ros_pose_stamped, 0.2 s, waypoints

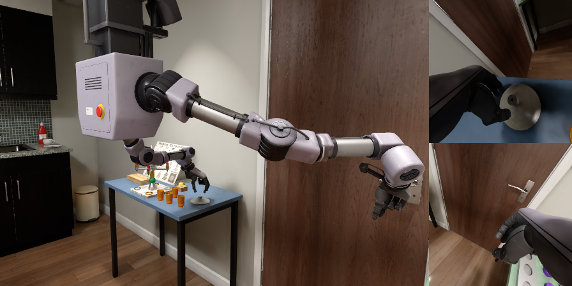R 468 -707 236, 3 26 -96, 100 2 4, 19, tips 14 30 125, 22 64 125, 5 63 125, -11 40 66, -27 38 60. L 609 231 68, 0 0 -100, -69 73 0, 38, tips 15 -20 124, 23 -74 126, 5 -74 126, -11 -40 66, -27 -38 60. Base. Camera -465 -887 557, 72 68 -13, 68 -73 1
right_pose: {position: {x: 0.4675, y: -0.7065, z: 0.2364}, orientation: {x: -0.692, y: -0.709, z: -0.108, w: 0.081}}
right_gripper: {position: 0.0188}
right_thumb: {thumb_x: 0.0144, thumb_y: 0.0298, thumb_z: 0.1246}
right_index: {index_x: 0.0220, index_y: 0.0639, index_z: 0.1252}
right_middle: {middle_x: 0.0050, middle_y: 0.0632, middle_z: 0.1254}
right_ring: {ring_x: -0.0113, ring_y: 0.0402, ring_z: 0.0660}
right_little: {little_x: -0.0271, little_y: 0.0378, little_z: 0.0597}
left_pose: {position: {x: 0.6095, y: 0.2305, z: 0.0676}, orientation: {x: 0.369, y: -0.929, z: 0.000, w: 0.000}}
left_gripper: {position: 0.0384}
left_thumb: {thumb_x: 0.0147, thumb_y: -0.0204, thumb_z: 0.1245}
left_index: {index_x: 0.0229, index_y: -0.0738, index_z: 0.1258}
left_middle: {middle_x: 0.0050, middle_y: -0.0738, middle_z: 0.1258}
left_ring: {ring_x: -0.0113, ring_y: -0.0400, ring_z: 0.0658}
left_little: {little_x: -0.0271, little_y: -0.0379, little_z: 0.0595}
base: {forward: 0.0000, left: 0.0000, turn_left: 0.000}

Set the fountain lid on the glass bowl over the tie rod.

right_pose: {position: {x: 0.4673, y: -0.7067, z: 0.2365}, orientation: {x: -0.692, y: -0.709, z: -0.108, w: 0.081}}
right_gripper: {position: 0.0189}
right_thumb: {thumb_x: 0.0145, thumb_y: 0.0298, thumb_z: 0.1246}
right_index: {index_x: 0.0224, index_y: 0.0641, index_z: 0.1251}
right_ring: {ring_x: -0.0114, ring_y: 0.0401, ring_z: 0.0655}
left_pose: {position: {x: 0.6012, y: 0.2215, z: 0.0524}, orientation: {x: 0.370, y: -0.929, z: 0.000, w: 0.001}}
left_gripper: {position: 0.0435}
left_thumb: {thumb_x: 0.0147, thumb_y: -0.0176, thumb_z: 0.1244}
left_index: {index_x: 0.0232, index_y: -0.0762, index_z: 0.1258}
left_middle: {middle_x: 0.0050, middle_y: -0.0761, middle_z: 0.1258}
left_ring: {ring_x: -0.0114, ring_y: -0.0400, ring_z: 0.0659}
left_little: {little_x: -0.0274, little_y: -0.0378, little_z: 0.0596}
